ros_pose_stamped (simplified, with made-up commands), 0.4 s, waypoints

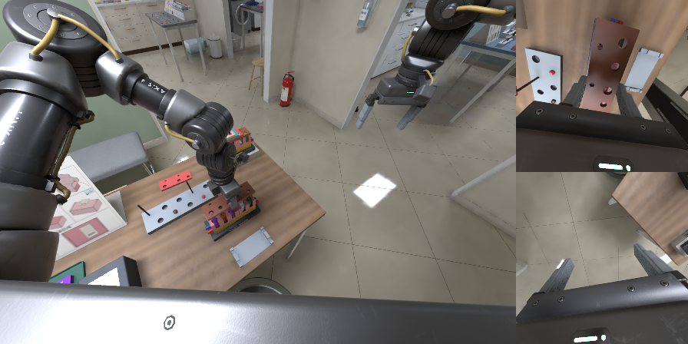R 560 -336 1154, 0 0 -100, 0 100 0, 110. L 409 112 957, 0 0 -100, -79 -62 0, 53. Base. Camera 126 4 1460, 62 3 -78, 4 -100 0
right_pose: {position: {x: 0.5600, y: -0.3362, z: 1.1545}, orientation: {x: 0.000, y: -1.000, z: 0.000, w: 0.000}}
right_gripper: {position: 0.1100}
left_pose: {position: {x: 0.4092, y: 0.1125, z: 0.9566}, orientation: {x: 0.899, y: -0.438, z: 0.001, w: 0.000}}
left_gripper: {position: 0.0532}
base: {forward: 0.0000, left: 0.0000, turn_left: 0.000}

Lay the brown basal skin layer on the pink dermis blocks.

right_pose: {position: {x: 0.5602, y: -0.3369, z: 1.1543}, orientation: {x: 0.000, y: -1.000, z: 0.000, w: 0.000}}
left_pose: {position: {x: 0.4091, y: 0.1133, z: 0.9540}, orientation: {x: 0.898, y: -0.441, z: 0.000, w: -0.001}}
left_gripper: {position: 0.0432}
